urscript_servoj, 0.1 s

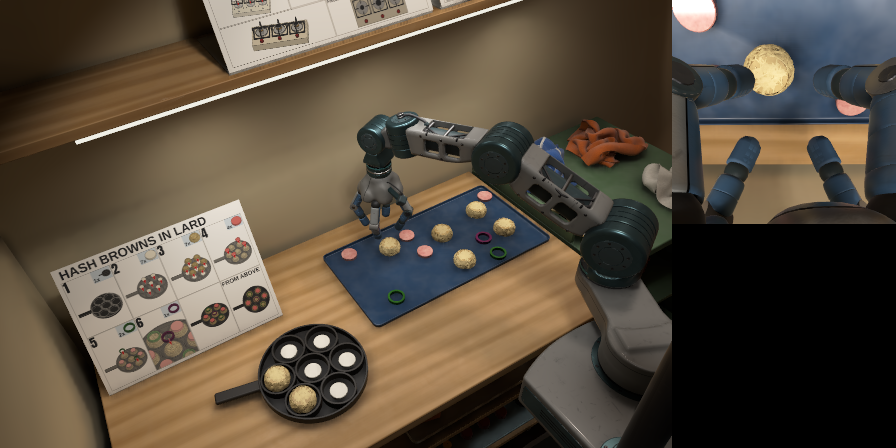R joints 24 -52 56 49 0 75 -18, 676 173 107, 0 0 -100, 71 71 0, 65, tips 0 -42 158, 42 0 158, 0 42 158, -42 0 158. Torso joints 578. Base. Camera -227 685 1024, 69 -30 -66, -47 -88 -9
servoj([0.4253, -0.9034, 0.9794, 0.8490, -0.0003, 1.3140, -0.3091])
rq_move(152)
set_thumb([0.000, -0.042, 0.158])
set_index([0.042, 0.000, 0.158])
set_middle([0.000, 0.042, 0.158])
set_ring([-0.042, 0.000, 0.158])
set_torso([0.578])
set_base([0.000, 0.000, 0.0000])

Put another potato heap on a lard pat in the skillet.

servoj([0.4897, -0.9655, 1.0029, 0.8695, 0.0011, 1.2704, -0.3123])
set_base([0.000, 0.000, -0.0001])
